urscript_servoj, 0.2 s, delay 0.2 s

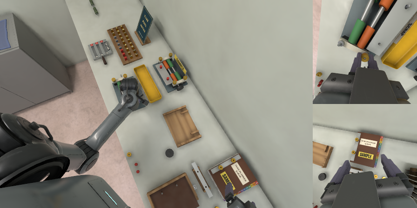R joints -34 -7 24 135 -43 -61 24, 329 -300 201, 57 0 -82, 0 -100 0, 94. L joints -7 2 7 100 39 -94 38, 366 346 78, 0 0 -100, 99 -12 0, 23. Torso joints 595. Base. Head 42 69. Camera 201 37 902, 27 24 -93, 66 -75 0
servoj([-0.5855, -0.1168, 0.4118, 2.3630, -0.7562, -1.0667, 0.4251]) # right
rq_move(0) # right
servoj([-0.1209, 0.0287, 0.1156, 1.7422, 0.6776, -1.6437, 0.6654]) # left
rq_move(193) # left
set_torso([0.595])
set_base([0.000, 0.000, 0.0000])
set_head([0.7249, 1.2000])

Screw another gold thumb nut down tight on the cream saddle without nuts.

servoj([-0.5821, -0.1158, 0.4129, 2.3627, -0.7597, -1.0681, 0.4284]) # right
servoj([-0.1398, -0.0222, 0.2289, 1.7693, 0.2752, -1.6286, 0.0648]) # left
rq_move(255) # left
set_base([0.000, 0.000, -0.0003])
